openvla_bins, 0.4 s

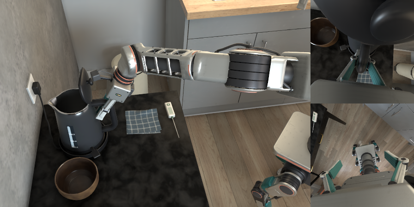R 517 -352 1022, 1 69 73, 60 -59 55, 144. L -190 32 1054, -49 63 60, -7 -72 69, 16. Camera 1690, -1 -69 -73

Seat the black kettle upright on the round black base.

128 128 128 128 128 128 255 128 128 128 128 128 128 0
